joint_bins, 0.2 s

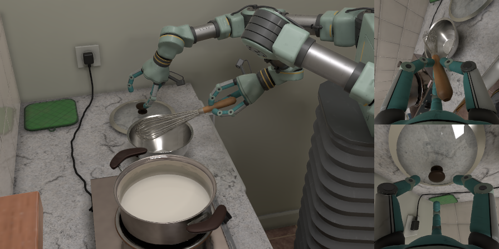R joints 79 34 -85 60 -135 76 138, 725 -316 95, 43 -7 -90, 57 79 22, 75, tips 0 -45 146, 39 23 146, -39 23 146. L joints 111 -19 -121 111 -163 113 -14, 481 -108 193, 85 8 -52, -18 -89 -42, 14, tips 0 16 146, 11 -7 145, -14 -8 145. Torso joints 480. Camera 459 1095 937, 7 -83 -56, -100 -8 0

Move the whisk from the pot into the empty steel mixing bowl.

128 128 128 128 128 128 128 135 128 128 128 128 128 128 128 128 128 124 125 124 126 125 128 131 0 128 128 128 128 128 128 128 128 128 128
